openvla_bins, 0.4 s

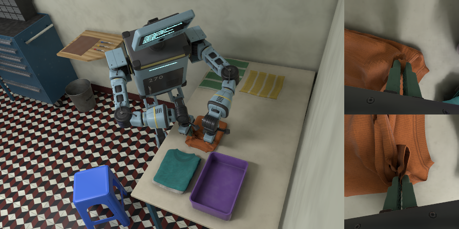R 109 112 1686, 28 56 78, -44 80 -41, 4. L 228 149 1627, 16 52 84, -43 80 -41, 7. Base. Camera 2118, -13 -70 -70

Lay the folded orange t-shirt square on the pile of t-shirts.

127 131 128 129 129 127 14 128 131 128 129 129 127 16 128 128 128
